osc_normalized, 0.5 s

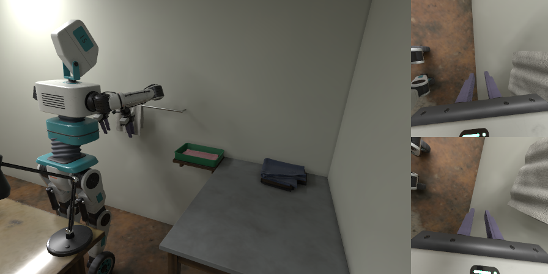R 425 -125 139, 36 5 -93, 92 13 36, 31. L 396 78 138, 35 5 -93, 93 13 36, 30. Base. Camera -1005 -1254 751, 88 34 -32, 37 -92 6

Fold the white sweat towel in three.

[0.000, -0.006, 0.000, 0.000, 0.000, 0.000, 0.52, 0.001, -0.007, -0.001, 0.000, 0.000, 0.000, 0.53, 0.000, 0.000, 0.064]
